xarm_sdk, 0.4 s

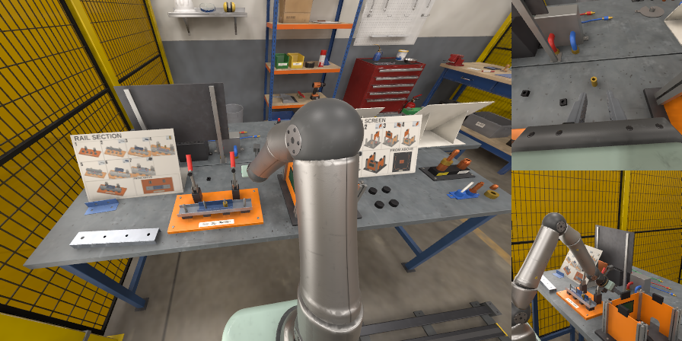R 627 63 113, 76 -1 -64, -1 -100 0, 33. Base. Camera 15 138 659, 74 -10 -67, -14 -99 0
arm.set_servo_cartesian([626.7, 63.1, 113.2, 179.7, -49.9, -0.6])
arm.set_gripper_position(254)
base.move(0.0, 0.0, 0.0)

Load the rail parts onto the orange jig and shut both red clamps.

arm.set_servo_cartesian([699.3, 68.8, 65.9, 180.4, -50.0, -0.6])
base.move(0.0, 0.1, 0.0)
